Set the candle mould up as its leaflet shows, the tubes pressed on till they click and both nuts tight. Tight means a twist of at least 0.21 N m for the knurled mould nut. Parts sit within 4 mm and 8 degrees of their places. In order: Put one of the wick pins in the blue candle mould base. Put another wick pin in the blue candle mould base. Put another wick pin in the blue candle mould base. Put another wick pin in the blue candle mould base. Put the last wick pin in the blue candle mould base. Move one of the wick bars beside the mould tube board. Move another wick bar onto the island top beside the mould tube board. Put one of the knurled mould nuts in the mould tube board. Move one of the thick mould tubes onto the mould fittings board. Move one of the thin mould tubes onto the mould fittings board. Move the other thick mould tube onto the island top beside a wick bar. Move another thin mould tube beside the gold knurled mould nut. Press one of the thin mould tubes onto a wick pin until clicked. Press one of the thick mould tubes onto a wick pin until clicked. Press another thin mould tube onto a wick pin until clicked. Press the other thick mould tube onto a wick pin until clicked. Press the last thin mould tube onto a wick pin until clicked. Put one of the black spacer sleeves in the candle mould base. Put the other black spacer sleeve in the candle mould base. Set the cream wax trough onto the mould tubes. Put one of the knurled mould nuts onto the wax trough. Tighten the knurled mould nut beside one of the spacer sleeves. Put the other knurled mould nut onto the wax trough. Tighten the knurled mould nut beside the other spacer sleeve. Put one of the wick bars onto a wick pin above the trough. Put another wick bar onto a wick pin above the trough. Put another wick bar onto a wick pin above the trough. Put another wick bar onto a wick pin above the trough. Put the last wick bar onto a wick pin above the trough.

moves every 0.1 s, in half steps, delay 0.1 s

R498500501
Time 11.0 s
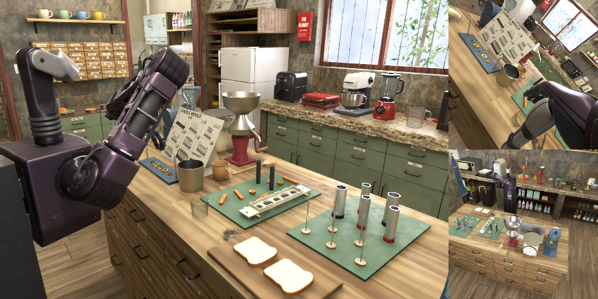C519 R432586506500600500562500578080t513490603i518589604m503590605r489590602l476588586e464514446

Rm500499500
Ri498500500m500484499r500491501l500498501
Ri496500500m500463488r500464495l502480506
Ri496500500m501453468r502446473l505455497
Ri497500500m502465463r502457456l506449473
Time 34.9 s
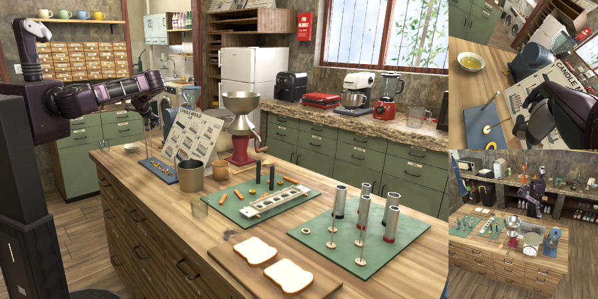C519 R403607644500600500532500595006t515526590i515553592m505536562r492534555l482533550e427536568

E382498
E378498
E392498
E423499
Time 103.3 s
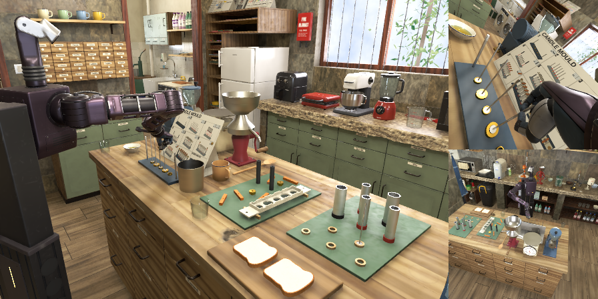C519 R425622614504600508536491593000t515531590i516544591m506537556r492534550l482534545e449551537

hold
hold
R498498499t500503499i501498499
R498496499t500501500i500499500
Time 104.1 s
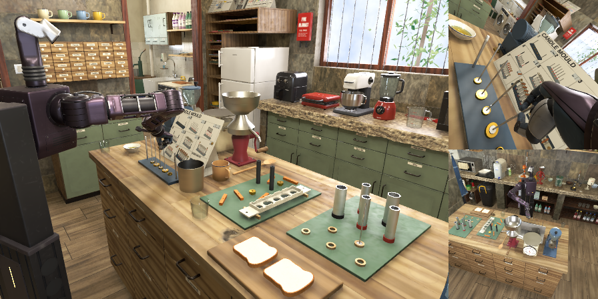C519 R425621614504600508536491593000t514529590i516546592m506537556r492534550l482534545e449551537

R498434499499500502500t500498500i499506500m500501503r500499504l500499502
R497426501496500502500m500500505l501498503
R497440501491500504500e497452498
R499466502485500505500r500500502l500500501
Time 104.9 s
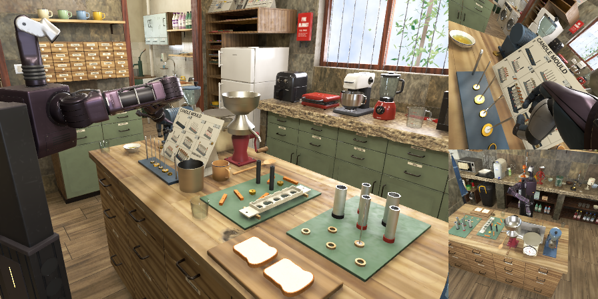C519 R425607614499600500537500593006t514526590i515553591m505536562r492533555l482532549e449539536

hold
Rl500501501 B499499500
B498495500
B495489500
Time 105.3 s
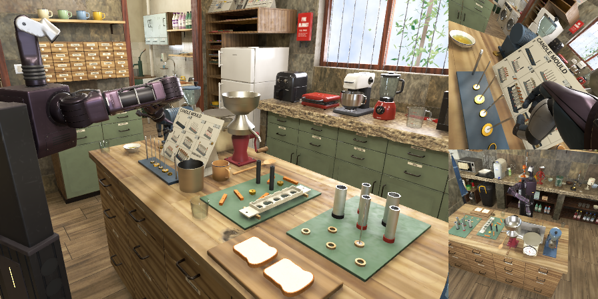C519 R426607613499600500537500593006t514526590i515553591m505536562r492534555l482533550e449539535

B493484500
B490478500
B487473500
B485468500
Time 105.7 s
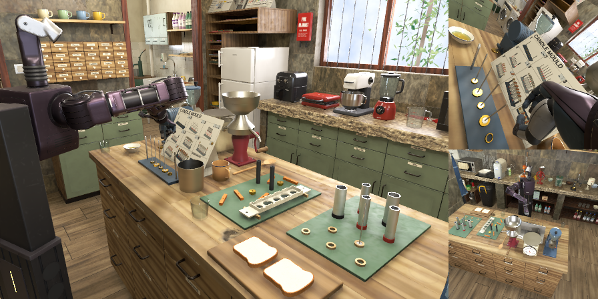C519 R431607607499600500537500593006t514526590i515553591m505536562r492534555l482533550e453539530

B483463500
B481458500
B479454500
B477450500
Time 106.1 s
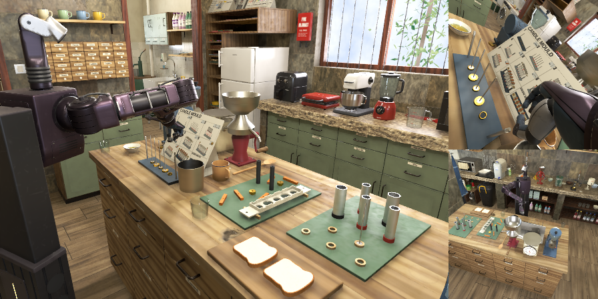C519 R442607593499600500537500593006t514526590i515553591m505536562r492534555l482533550e463539517

B476447500
R496498500 B474443501
B473441501
B471439500
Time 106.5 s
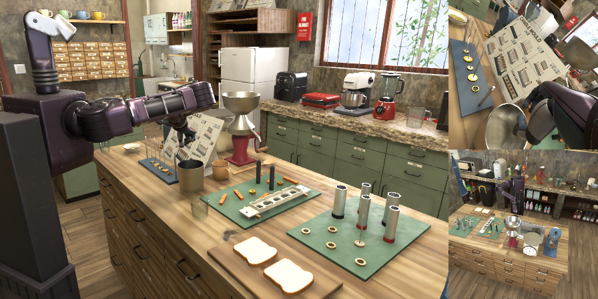C519 R459607570499600500536500593006t514526590i515553591m505536562r492534555l482533550e483539492

B471438500
B471437500
B471435500
B470436500
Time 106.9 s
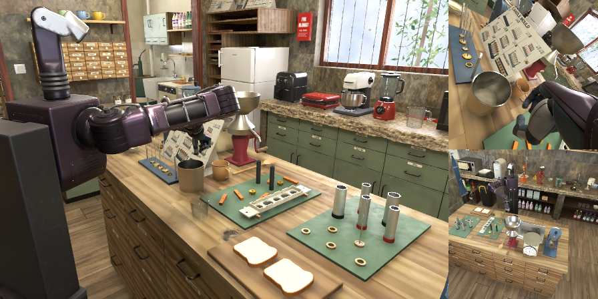C519 R475607549499600500536500593006t514526590i515553591m505536562r492534555l482533550e496539475

B470436500
B471436500
B472438500
B472441501
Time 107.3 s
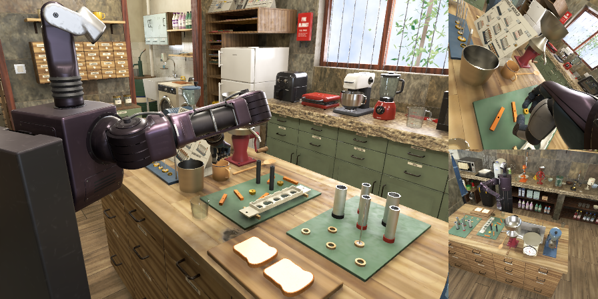C519 R494607525499600500536500593006t514526590i515553591m505536562r492534555l482533550e515539451

B473443501
B475445500
B477449500
B478452500
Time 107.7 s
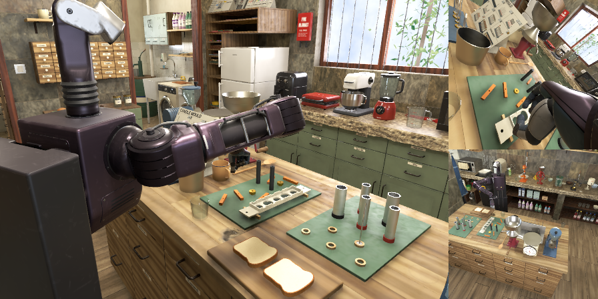C519 R510607505499600500536500593006t514526590i515553591m505536562r492534555l482533550e532539430

B480456500
B482460500
B484466500
B486470500
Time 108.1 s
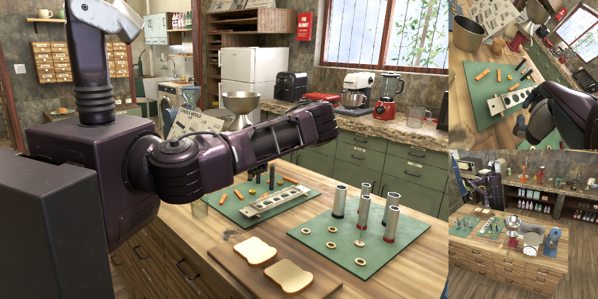C519 R523607489499600500536500593006t514526590i515553591m505536562r492534555l482533550e545539414

B488475500
B491480500
B494486500
B496492500
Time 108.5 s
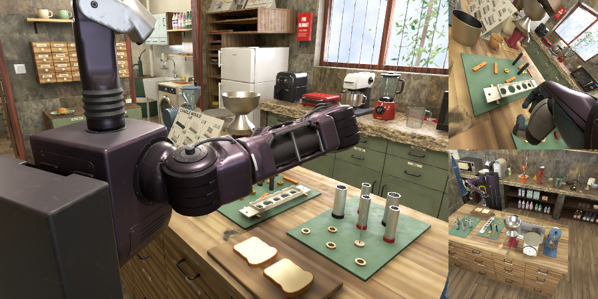C519 R529607480499600500536500593006t514526590i515553591m505536562r492534555l482533550e552539404

hold
hold
hold
hold
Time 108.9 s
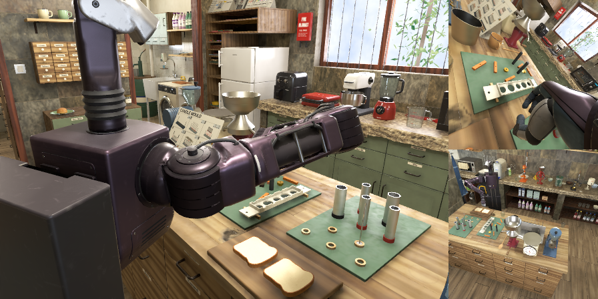C519 R530607479499600500536500593006t514526590i515553591m505536562r492534555l482533550e554539402

hold
hold
hold
hold
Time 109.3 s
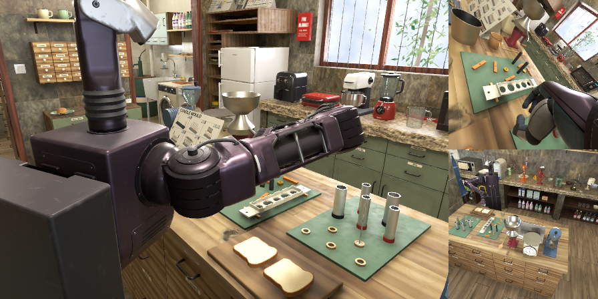C519 R530607479499600500536500593006t514526590i515553591m505536562r492534555l482533550e554539402

R527500493
R561502486503500499500
R598502478
R617502473504500498500e527504437
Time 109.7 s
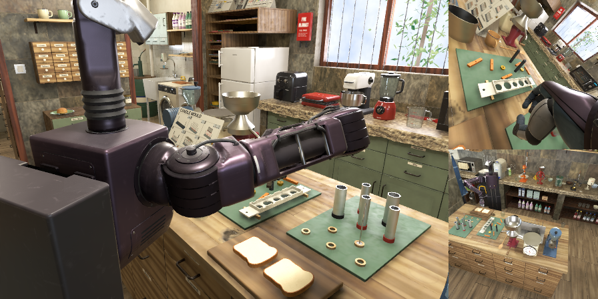C519 R538607478499600501536499593006t514526590i515553591m505536562r492534555l482533550e555539399

R627502471504500498500e523502439
R629504472505502496500e518506448
R632504472505502496500e515510453
R632504472e511514465
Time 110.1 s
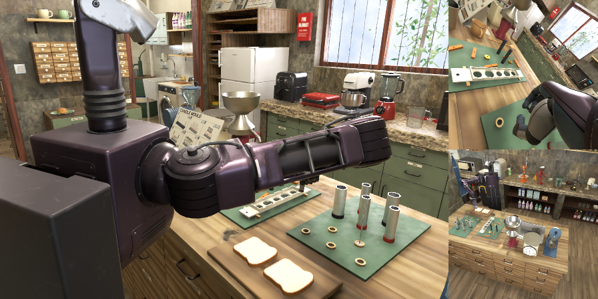C519 R563608472501600504537496593006t514526590i515553591m505536562r492534555l482533550e560540388

R632502472504500498500e508516474
R632502472506500497500e507524488
R626502473
R619502474505502496500
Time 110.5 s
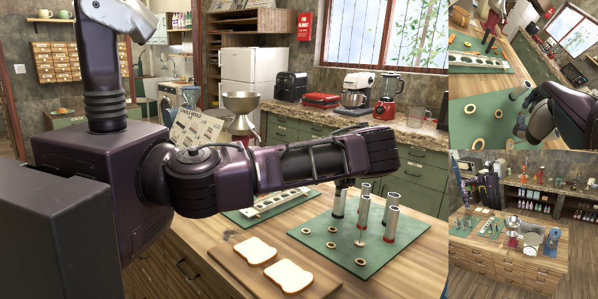C519 R592609466502600507537493593006t514526590i515553591m505536562r492534555l482533550e562545382

R593502479
R566502485
R534500492
R514498496501500498500
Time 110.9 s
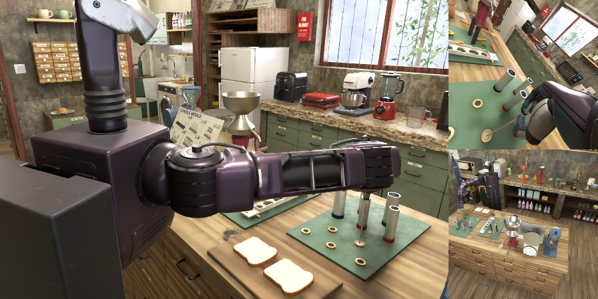C519 R606610463503600508538492592006t514526590i515553591m505536562r492534555l482533550e561551384

hold
hold
hold
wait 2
R495518497
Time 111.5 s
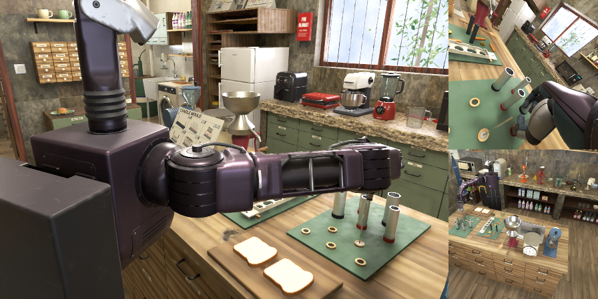C519 R608609463503600508538491592006t514526590i515553591m505536562r492534555l482533550e561552385

R493536496
R495550497
R496550500501500498500
R496548500
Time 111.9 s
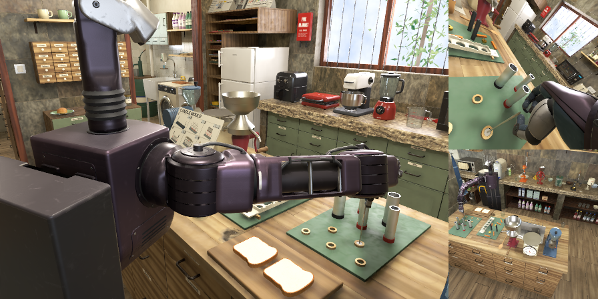C519 R607617463503600508537491592006t514526590i515553591m505536562r492534555l482533550e561555385

R496540500
R496524500
R497512498
hold
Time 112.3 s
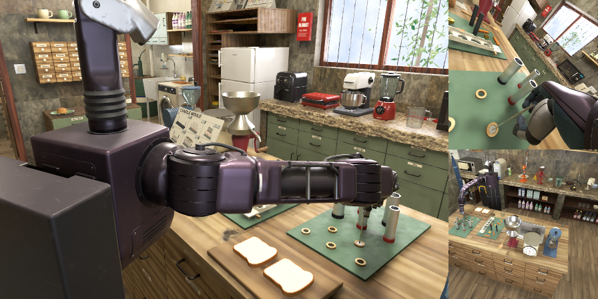C519 R607624463504600509537491592006t514526590i515553591m505536562r492534555l482533550e560561387

hold
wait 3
Rt500504500i500495500
R494498499
Rt500504500
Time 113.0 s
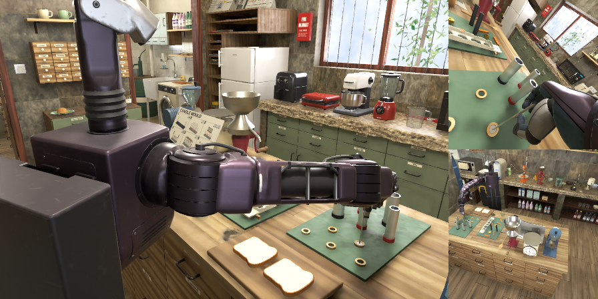C519 R607624463504600509537491592003t514528590i515551592m505536562r492534555l482533550e560561387

Ri500495500
Rt500502500i500495500
Rt500503500i501495500
Rt500504500i501496499
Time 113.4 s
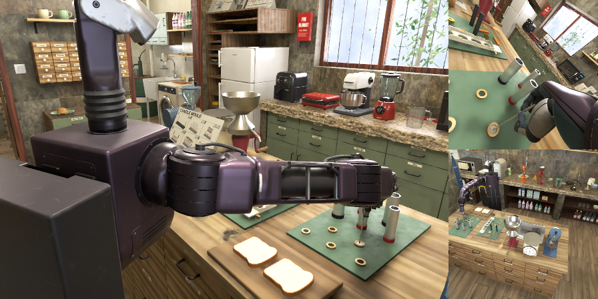C519 R607624463504600509537491592000t514531591i516546592m505536562r492534555l482533550e560561387

Rt500501499i500498499
Rt501502498i501497498m500500498r500500498l500500498
Rm500500497
Rt501504498i501496498r500500497
R496484500m500500497l501500498
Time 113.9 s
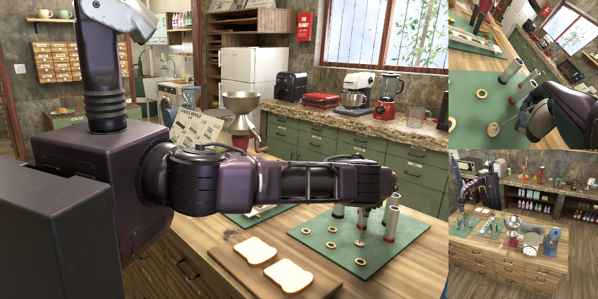C519 R607624463504600509537491592000t515532590i517544592m505536560r492534554l482533548e560561387

R496464500m500500497r500500498
R497436498r500500498l500500498e510458487
R497416498m500500498e511448485
R497406498e509446484
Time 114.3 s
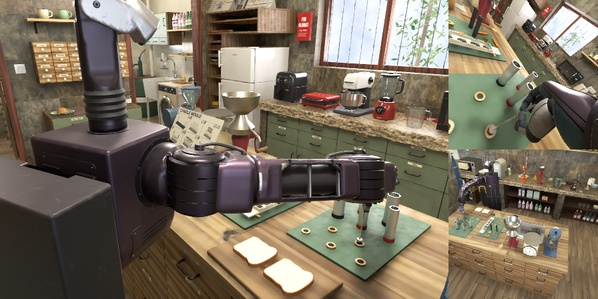C519 R607618463504600509537491592000t515532590i516544592m505536557r492533551l482533547e561557386

R497406498r499501499l500501499
R497418498499500502500
R496436500
R497458501
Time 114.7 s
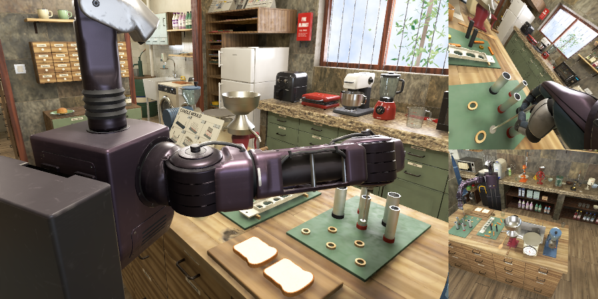C519 R607601463504600509537491592000t515532590i516544592m505537556r491534550l482534545e562547383

hold
R496492500
R497498498
hold
